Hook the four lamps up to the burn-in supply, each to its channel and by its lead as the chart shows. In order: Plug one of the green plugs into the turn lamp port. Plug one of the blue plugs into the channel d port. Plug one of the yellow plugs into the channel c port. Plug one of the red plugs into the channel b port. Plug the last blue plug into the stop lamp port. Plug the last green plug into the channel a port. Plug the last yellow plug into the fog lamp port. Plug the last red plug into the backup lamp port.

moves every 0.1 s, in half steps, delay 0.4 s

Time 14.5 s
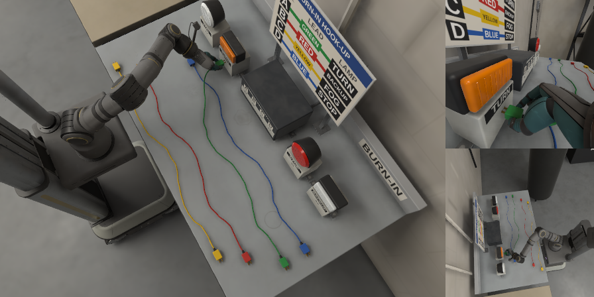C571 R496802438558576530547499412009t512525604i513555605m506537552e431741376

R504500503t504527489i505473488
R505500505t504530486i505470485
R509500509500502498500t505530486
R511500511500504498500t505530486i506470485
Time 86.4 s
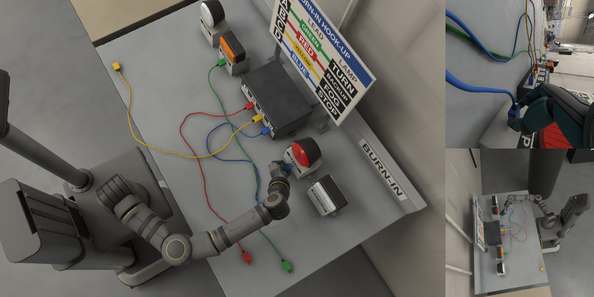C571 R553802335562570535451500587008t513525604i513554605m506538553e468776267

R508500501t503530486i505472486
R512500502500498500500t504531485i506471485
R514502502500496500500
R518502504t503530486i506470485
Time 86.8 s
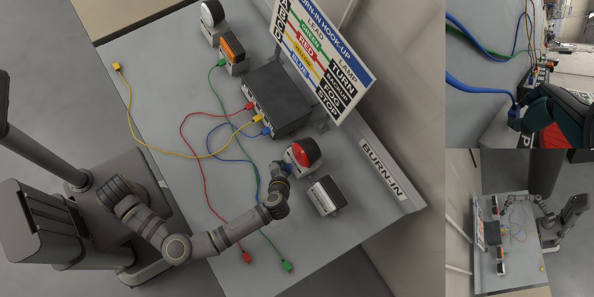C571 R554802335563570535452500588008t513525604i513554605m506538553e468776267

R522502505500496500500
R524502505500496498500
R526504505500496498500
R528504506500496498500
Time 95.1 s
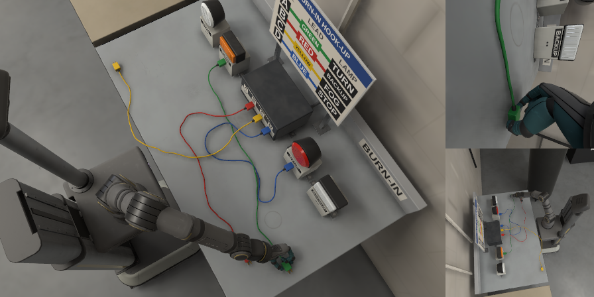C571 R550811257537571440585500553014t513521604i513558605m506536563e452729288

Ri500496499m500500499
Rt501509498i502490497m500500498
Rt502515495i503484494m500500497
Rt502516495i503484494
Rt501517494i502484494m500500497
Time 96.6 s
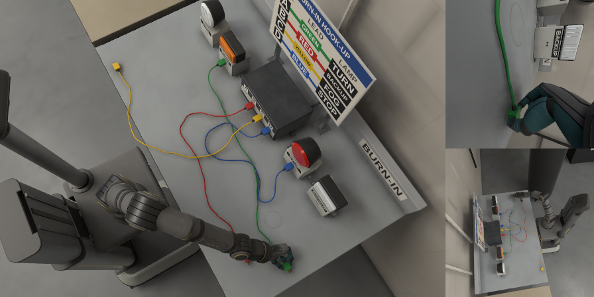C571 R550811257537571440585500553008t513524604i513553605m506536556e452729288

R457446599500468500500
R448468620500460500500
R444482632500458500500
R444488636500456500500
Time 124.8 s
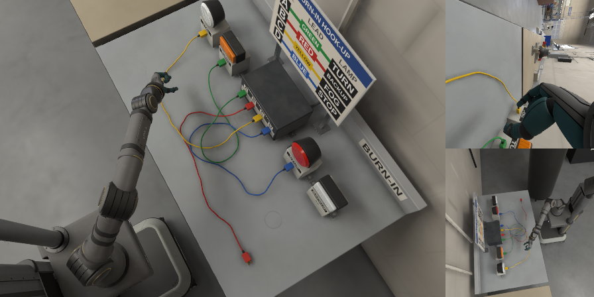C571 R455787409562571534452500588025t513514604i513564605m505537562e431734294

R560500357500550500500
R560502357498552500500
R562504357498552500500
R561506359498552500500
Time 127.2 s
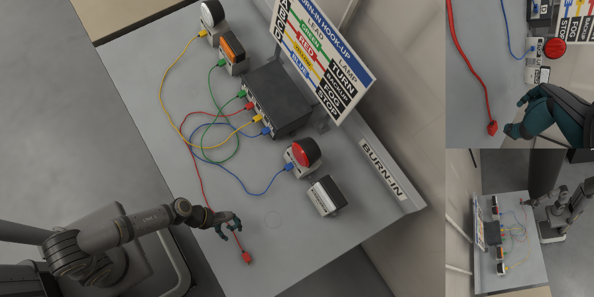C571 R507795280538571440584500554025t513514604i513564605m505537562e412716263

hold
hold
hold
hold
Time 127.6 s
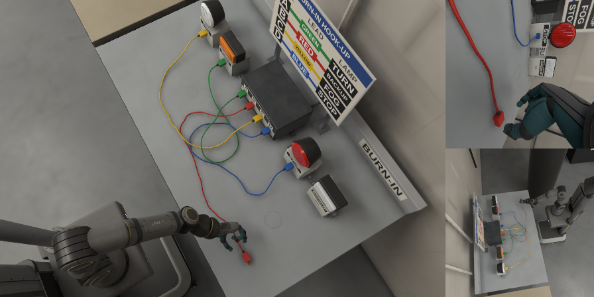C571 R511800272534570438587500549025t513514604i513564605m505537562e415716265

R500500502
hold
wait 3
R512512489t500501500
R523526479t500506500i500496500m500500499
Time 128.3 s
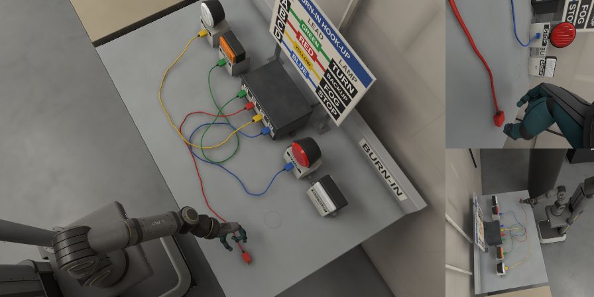C571 R511800272534570438588500548025t513514604i513564605m505537562e415716265

R530536472t500502500i500499500m500499500
R532540470t500504500i500497500
R526538471t500510498i500491498m500500498
R522536473t500502500i500498500m500500501
R517532476t500508499i500493499m500500499
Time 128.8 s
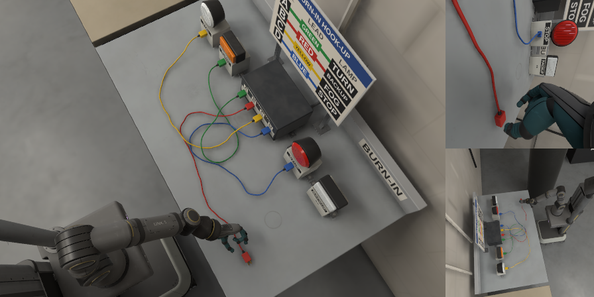C571 R512801271534570438588500548023t513515604i513564605m505537562e416717265

R513530480t500495501i500504501m500500501
R510520487m500500501
R505512493
hold
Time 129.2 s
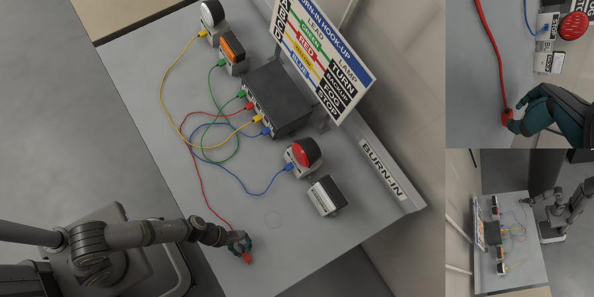C571 R516808266534570438588500548013t513522604i513558604m505536561e422719268

Rt500503500i500498500
Rt500506500i500496500
hold
Rt499505500i499496500
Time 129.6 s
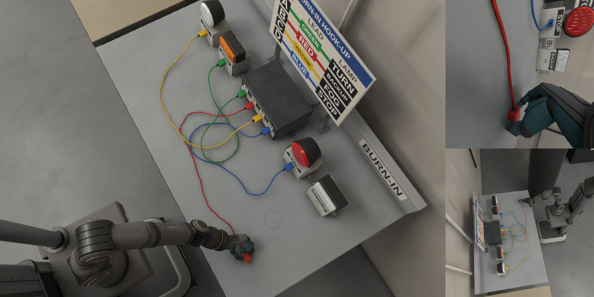C571 R518811264534570438588500548018t513518604i513561605m505536562e425720269

Rt499504500i499496500
Rt500504500
Rt500502499
Rt501508498i502492498m500500498
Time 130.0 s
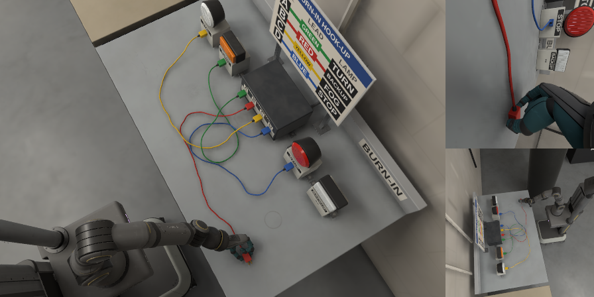C571 R518811264534570438588500548012t513523604i513558605m505536563e426720269

Rt502514495i503485495m500500497
Rt502516494i503483494
Rt502517494m500500497
Rm500500497
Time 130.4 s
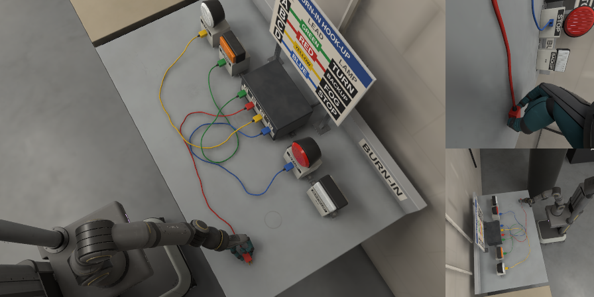C571 R518811264534570438588500548009t513524605i512556605m505536563e425720269

hold
Rm500500497
hold
hold
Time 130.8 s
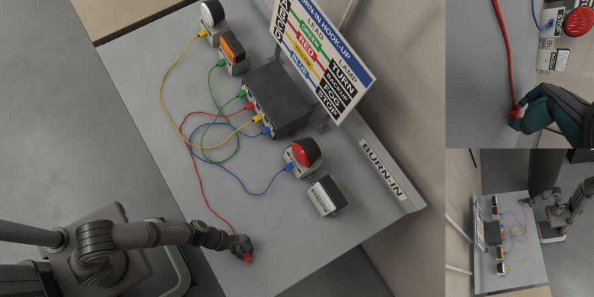C571 R518811264534570438588500548007t513526604i513555605m505536558e425720269

Rm500500498e503500492
Re507500481
Re510498471
Rm500501498e511500463
Re511500461
Re512502459
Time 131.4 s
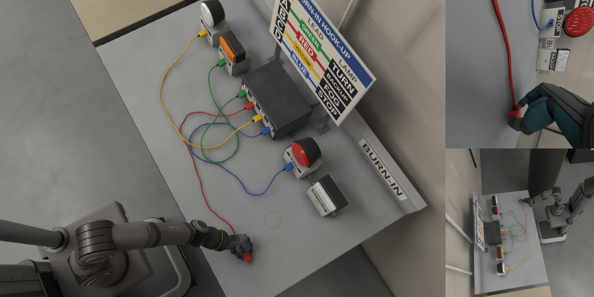C571 R518811264534570438588500548007t513526604i513555605m505536555e426720269

Re512502459
Re512504457
Re514506455
Re514508453
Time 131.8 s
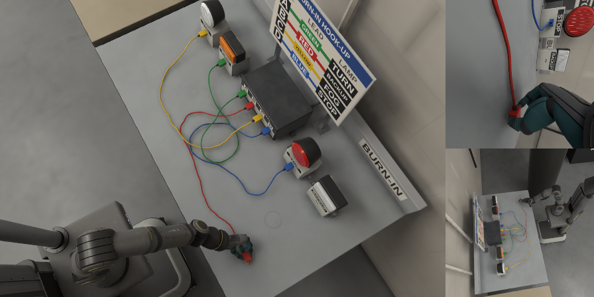C571 R518811264534570438588500548008t513526604i513555605m505537553e427720264

Re515510450
Re518514444
Re519518436
Re522524428
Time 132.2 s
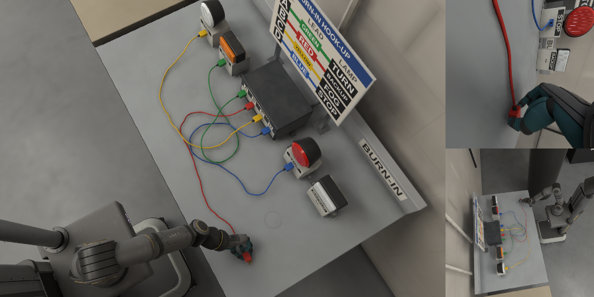C571 R518811264534570438588500548008t513526604i513555605m505537553e429720258

Re525532419
Re528542411
Re531556403
R502482498e515544421
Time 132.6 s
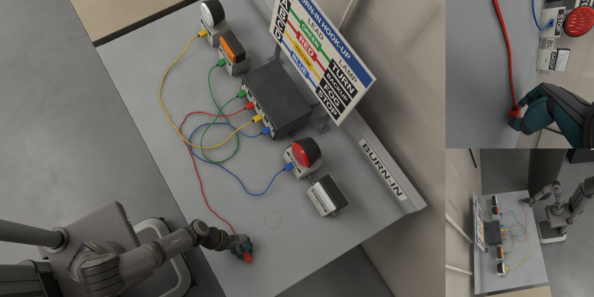C571 R518811264534570438588500548008t513526604i513555605m505537553e431722249

R502456500e490516452
R501428504500494498500e460486483
R501412510500482498500e438466498
R500418518500470500500e434468495
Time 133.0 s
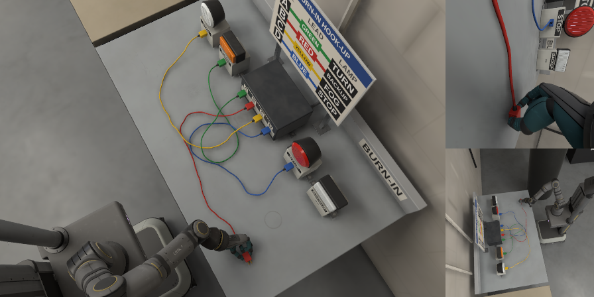C571 R518811264534570438588500548008t513526604i513555605m505537553e435727236

R501438522498458500500
R500462526498452500500
R502478529500450500500
R500488528500448500500
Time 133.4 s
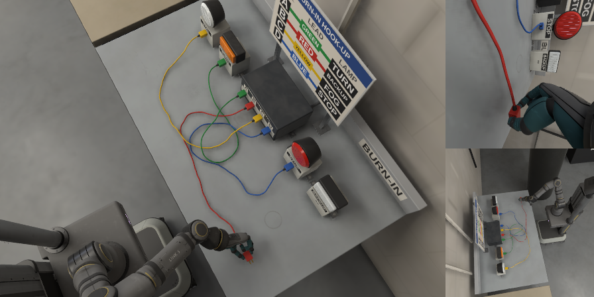C571 R518801265537570440585499552008t513526604i513555605m505537553e431728230

R502490529500448500500
R502492529500448500500
R502494529500448500500
R500496528500446502500e485486518
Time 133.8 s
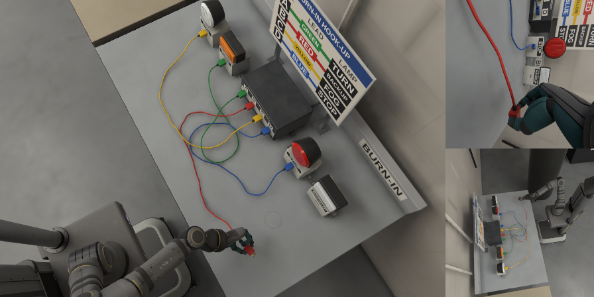C571 R518794269551570450570500571008t513526604i513555605m505537553e423726228

R502494527500448500500e498508486
R506490527502448498500e522560426
R508490527503450496500e545616379
R506496527502448498500e558652371
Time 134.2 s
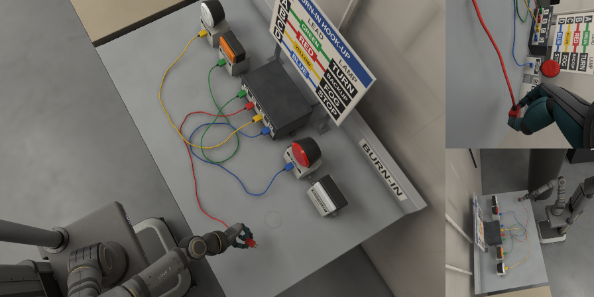C571 R519793273561570463551501586008t513526604i513555605m505537553e421726225

R502500529500446500500e558658397
R502500529500446500500
R504502529500446500500
R504502527500446500500
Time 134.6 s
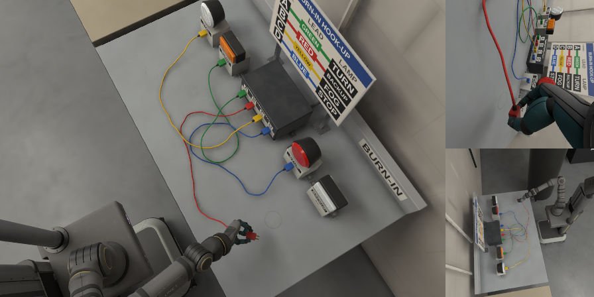C571 R520792279569570484523500597008t513526604i513555605m505537553e422732218

R506502529500446500500
R506502529500446500500
R506502529500448500500
R504502527500452500500
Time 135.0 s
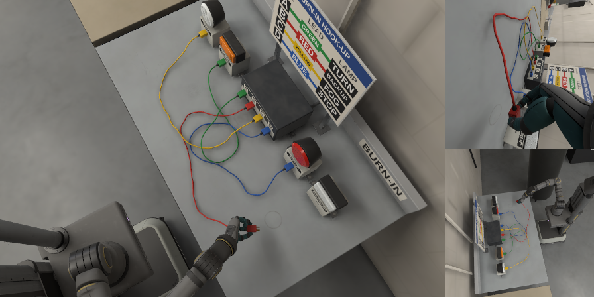C571 R520792284571570504495500600008t513526604i513555605m505537553e431755204

R503504523500458500500
R502502516500470500500
R503502510500482500500
hold
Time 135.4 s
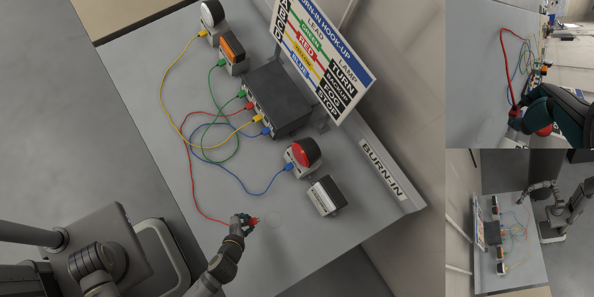C571 R521792288568570521470500595008t513526604i513555605m505537553e439769205

hold
hold
hold
hold
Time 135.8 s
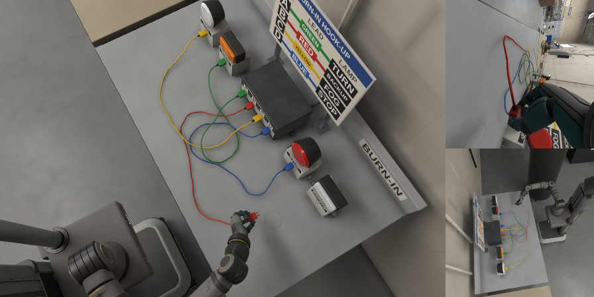C571 R521793291562570534452500588008t513526604i513555605m505537553e445774208

hold
B504498500
B515492500
B530484500
B542478500
Rt502516495i502483494 B548475500
B548475500
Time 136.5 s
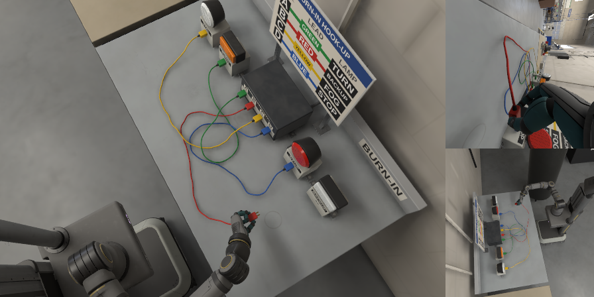C571 R521793292562570534452500588008t513526604i513555605m505537553e446774208

B541479500
B529485500
B514493500
hold
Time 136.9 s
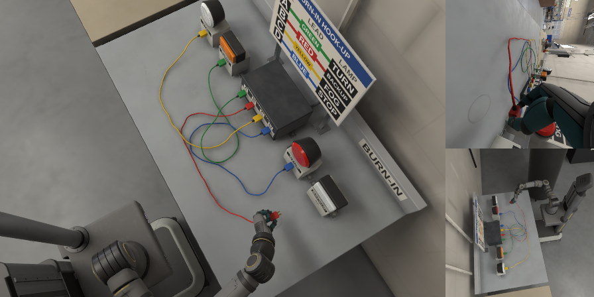C571 R541793292562570534452500588008t513526604i513555605m505537553e462774209

R494496499500500498500
hold
hold
hold
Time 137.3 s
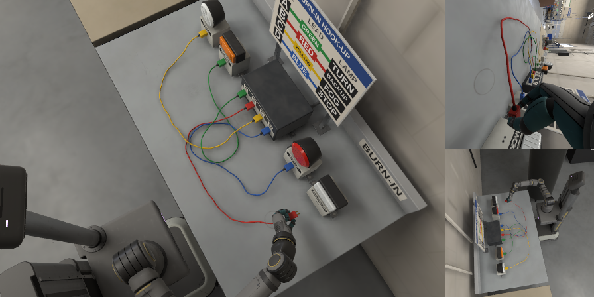C571 R553793292562571534452500588008t513526604i513555605m505537553e477774209

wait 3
R513514508
R524530515
R535542523
R537544523
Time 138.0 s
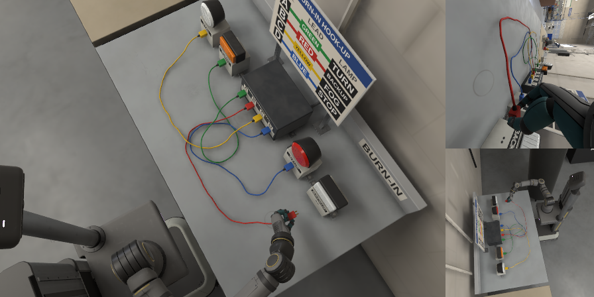C571 R552793292563570535452500588008t513526604i513555605m505537553e476774209

R528532518
hold
hold
hold
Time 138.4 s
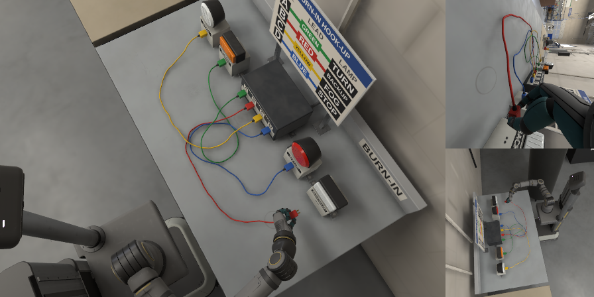C571 R555796294562570535452500587008t513526604i513555605m505537553e478776211

hold
hold
hold
R521502509498498502500
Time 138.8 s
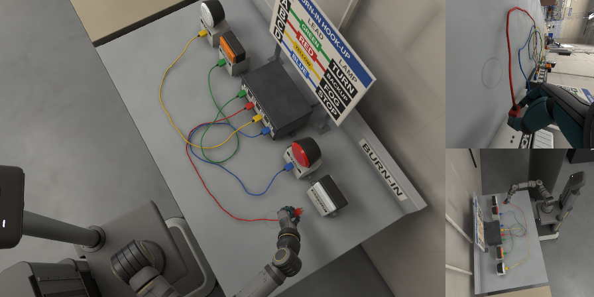C571 R558800296562570535452500587008t513526604i513555605m505537553e481777213

R542506518498496502500
R561508526497494504500
R565510529498494502500
R553506525498496502500
R538504519
R526500514
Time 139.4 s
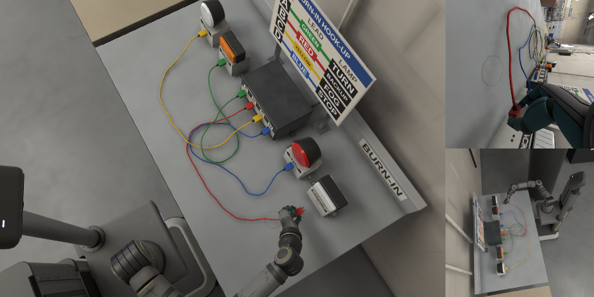C571 R561801297562571535451500587008t513526604i513555605m505537553e483777215

R519500511
Rt500516495
hold
hold
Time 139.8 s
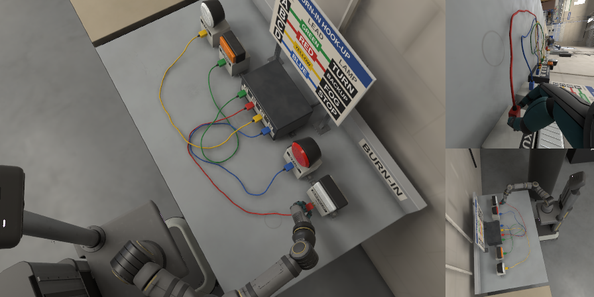C571 R569802300560572536448500586008t513526604i513555605m505537553e489777225

R504500503
hold
hold
R504500503t500519493i503480492
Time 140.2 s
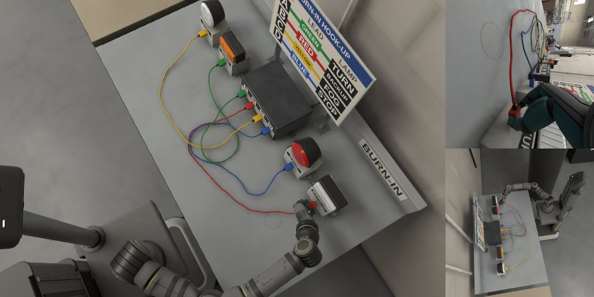C571 R571802302560572535448501586008t514526604i513555605m505537553e491777227

R508500501t502529487i506471486
R512500502500498500500t502530486i506470485
R516500502500496500500
R518500504
R520502505500496500500
R524502505500496500500
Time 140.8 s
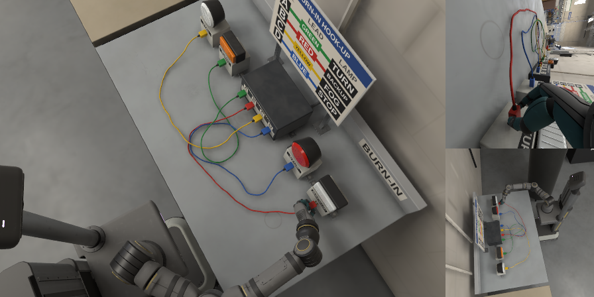C571 R572802302560572535448501586007t514526604i513554605m505537553e491777228

R526504505500496498500
R526504505500496498500
R522504503500496498500
Rt502529486
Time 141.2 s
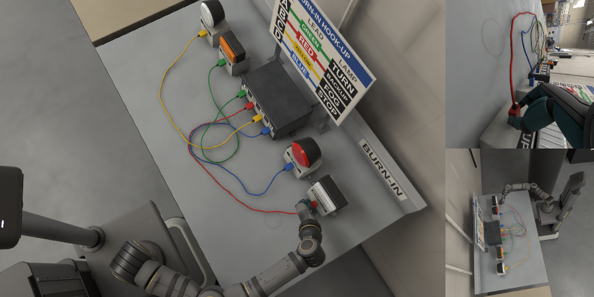C571 R573802302559572537446501584007t514527604i513555605m505537553e492777230

R518504504500502500500
R514504504500508500500
R507504505500510500500
R502504502500510498500
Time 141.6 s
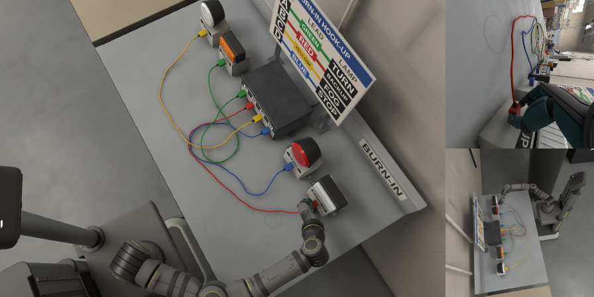C571 R574802303558572539443501582006t516528603i513556605m505537553e494777234

R496504499500510498500
R494502499
R494502499
hold
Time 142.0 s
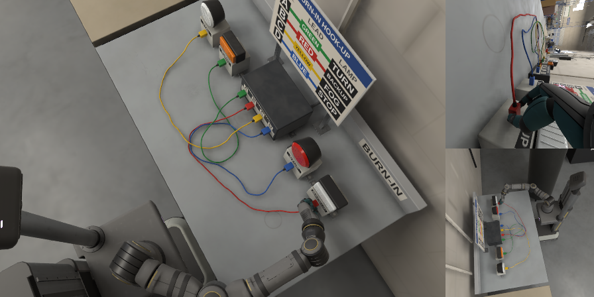C571 R575802303558572537445501584005t517529603i514556605m505537553e494777233

R496500499
hold
R498500500
Rt504529485i506469486
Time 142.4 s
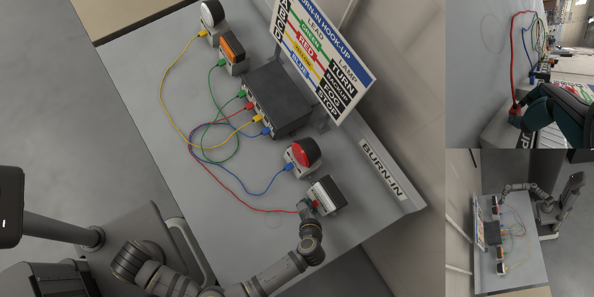C571 R574802303560572535448501585006t515528604i513556605m505537553e492776230

hold
Rt503523490i504476491
Rt501508498i501491498
R500500502t500499500i499500500
R498502502500500502500t499499500i497501499
R502500502t499499499i499502499
R502500502t500499499i500502499
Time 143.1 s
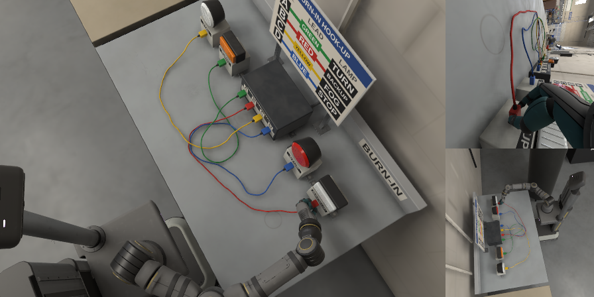C571 R574802303560571535448501586006t514528604i514556605m505537553e492777229

Rt500494500i500506500m500500502
Rt499488500i499508500m500499505
Ri500506501m500500505
Rt499493501i500502501m500500505
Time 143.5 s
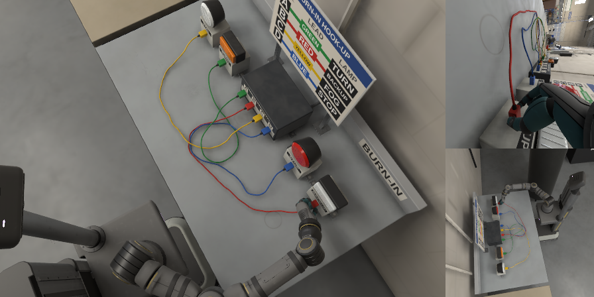C571 R574802303560572535449501586010t514525604i513558605m505537553e492777230

Rm500500505
R498496500t500500501i500499500e498508498
R485484492t500501500m500500503
R470470484
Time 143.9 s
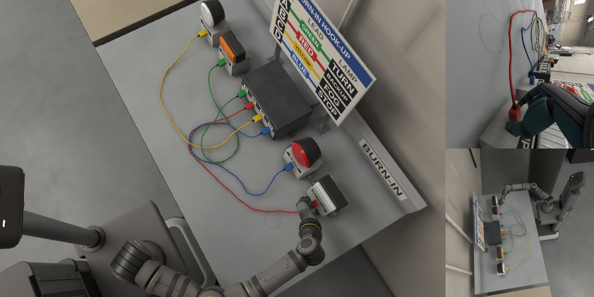C571 R574802303560572535449501586022t513516604i512565605m505537557e492777230

R455456474
R444448468t500498500i500503500
R429448460t500492500i500508500
R417454455t500489500i500511500
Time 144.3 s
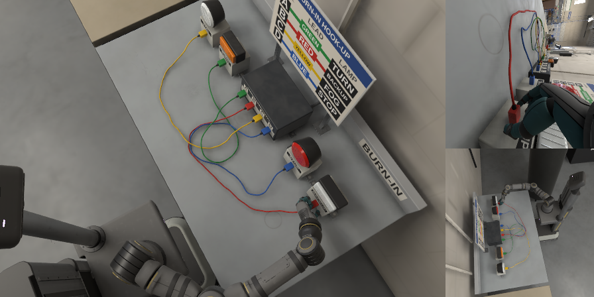C571 R573802303560572535449501586024t513514605i513564606m505537561e492777230

R404462447
R395472441e420498417
R389478439
R389482439
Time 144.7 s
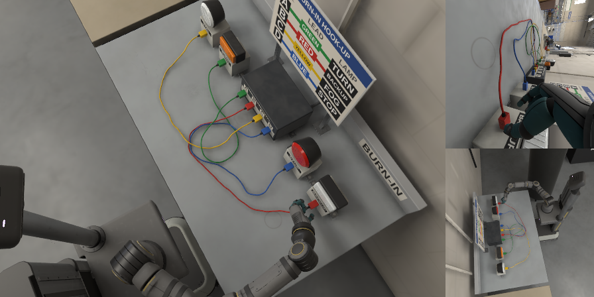C571 R566794298560572535449501586027t513512605i513567606m505537562e487774221

R402484446
R421488457
R449492473
R474496486
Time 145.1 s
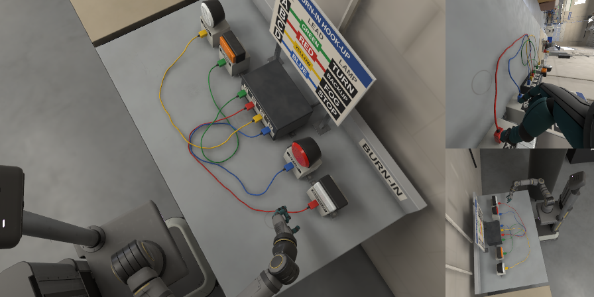C571 R550789290560572535449501586040t513504605i513576605m505537562e475772209

hold
hold
hold
hold
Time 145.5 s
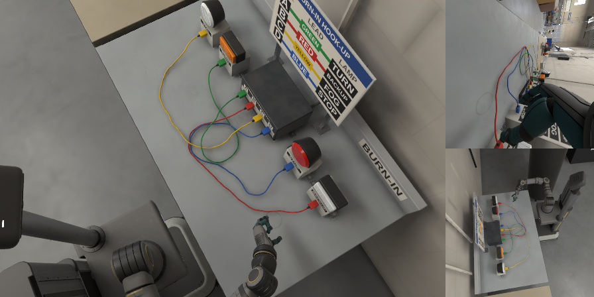C571 R538787283560572535449501586040t513503605i513576605m505537562e463773200

hold
hold
hold
hold
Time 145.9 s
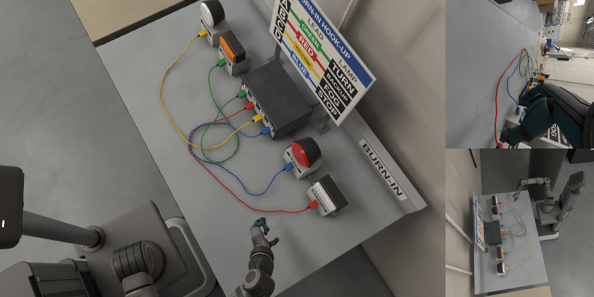C571 R535787282560572535449501586040t513503605i513576605m505537562e462773200

hold
hold
hold
hold
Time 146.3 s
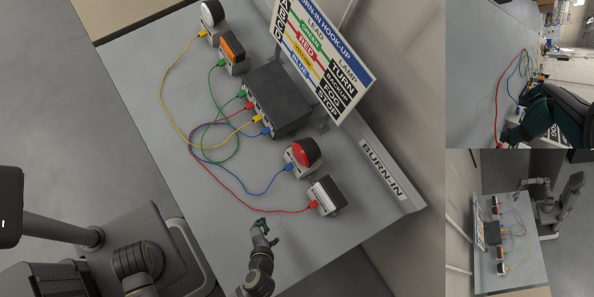C571 R535787282560572535449501586040t513503605i513576605m505537562e462773200

hold
hold
hold
hold
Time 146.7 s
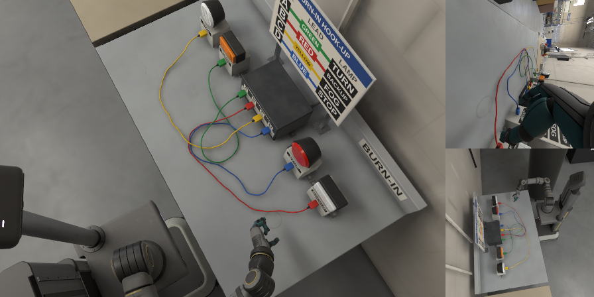C571 R535787282560572535449501586040t513503605i513576605m505537562e462773200

done
